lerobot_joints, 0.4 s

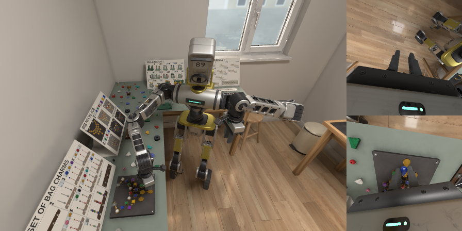R joints 79 18 -78 59 -104 92 -94, 566 -123 75, -1 0 -100, 72 70 -1, 18. L joints 123 55 -89 115 120 -106 4, 341 213 317, 0 -1 -100, -87 -49 1, 24. Torso joints 381. Base. Camera 915 141 877, -73 -26 -63, -32 95 -1
{"right_j1.pos": 78.5, "right_j2.pos": 17.8, "right_j3.pos": -78.0, "right_j4.pos": 59.5, "right_j5.pos": -103.6, "right_j6.pos": 91.9, "right_j7.pos": -93.7, "right_grip.pos": 17, "left_j1.pos": 122.9, "left_j2.pos": 54.8, "left_j3.pos": -89.5, "left_j4.pos": 114.9, "left_j5.pos": 119.9, "left_j6.pos": -105.9, "left_j7.pos": 3.9, "left_grip.pos": 22, "t1.pos": 380.6, "forward.pos": 0.0, "left.pos": 0.0, "turn_left.pos": 0.0}

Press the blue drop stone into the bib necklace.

{"right_j1.pos": 79.1, "right_j2.pos": 37.6, "right_j3.pos": -74.7, "right_j4.pos": 81.9, "right_j5.pos": -99.6, "right_j6.pos": 97.4, "right_j7.pos": -85.1, "right_grip.pos": 8, "left_j1.pos": 122.9, "left_j2.pos": 54.8, "left_j3.pos": -89.4, "left_j4.pos": 114.9, "left_j5.pos": 119.9, "left_j6.pos": -105.9, "left_j7.pos": 3.8, "left_grip.pos": 22, "t1.pos": 380.6, "forward.pos": 0.0, "left.pos": 0.0, "turn_left.pos": 0.0}
